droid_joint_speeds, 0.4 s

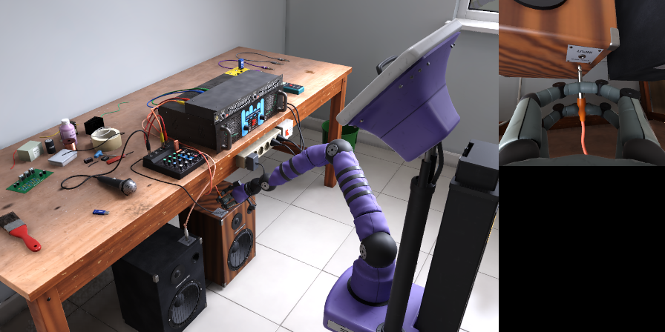R joints 45 56 41 92 140 7 84, 779 -113 465, 81 21 -54, -25 97 -1, 0, tips 18 -6 129, 18 4 130, -18 11 130, -18 -12 130. Torso joints 62. Camera -245 1186 1613, 48 -71 -51, -83 -55 -1

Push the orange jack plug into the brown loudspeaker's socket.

[-0.35, -0.01, -0.37, -0.10, 0.09, 0.18, -0.11, 1.00, 0.000, 0.000, 0.000, 0.000, 0.000, 0.000, 0.000, 0.000, 0.000, 0.000, 0.000, 0.000, 0.000]
